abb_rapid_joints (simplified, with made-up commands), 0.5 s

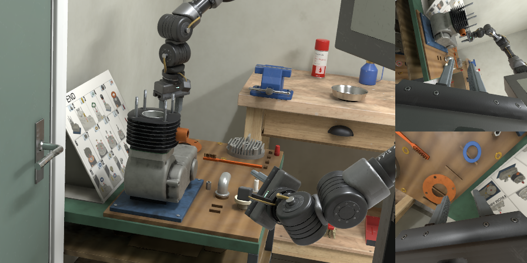R joints 81 55 -119 82 -58 -5 6, 474 -513 946, -2 -11 -99, 92 39 -6, 50. L joints 55 45 -98 64 5 67 -68, 536 224 1031, 1 -100 -9, -53 -8 84, 30. Torso joints 933. Base. Camera 1110 1360 1542, -35 -89 -31, -94 34 8
T_ROB_R: MoveAbsJ [81.2,54.7,-118.5,82.3,-58.1,-5.3,6.1], v10, fine, tool0;
T_ROB_R: g_MoveTo 49.8;
T_ROB_L: MoveAbsJ [54.7,44.6,-97.7,64.0,5.0,67.0,-67.9], v10, fine, tool0;
T_ROB_L: g_MoveTo 29.8;
Set_torso [933.3];
Set_base [0.0,0.0,0.0];

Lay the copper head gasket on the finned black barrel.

T_ROB_R: MoveAbsJ [68.6,55.5,-115.4,66.8,-50.3,-0.8,18.2], v300, fine, tool0;
T_ROB_L: MoveAbsJ [54.7,44.6,-97.6,63.9,5.0,67.2,-67.9], v10, fine, tool0;
